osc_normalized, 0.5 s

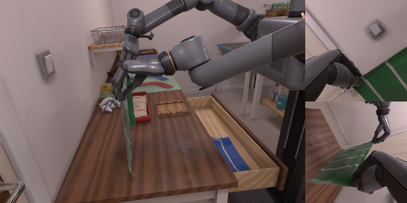R 718 -32 1122, 46 2 -89, -13 99 -5, 0, tips 14 45 122, 24 48 124, 6 53 127, -13 48 121. L 707 261 1125, 57 2 -82, -82 -2 -57, 0, tips 16 -41 125, 24 -54 126, 6 -55 128, -13 -48 121. Base. Camera 632 783 1325, -1 -91 -41, -100 5 -8

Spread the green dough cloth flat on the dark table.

[0.002, -0.019, 0.002, -0.183, 0.029, 0.360, 1.00, 0.000, 0.000, 0.000, 0.000, 0.000, 0.000, 0.000, 0.000, 0.000, 0.000, 0.000, 0.000, 0.000, 0.000, 0.000, 0.000, 0.000, 0.000, 1.00, 0.000, 0.000, 0.000, 0.000, 0.000, 0.000, 0.000, 0.000, 0.000, 0.000, 0.000, 0.000, 0.000, 0.000, 0.000]
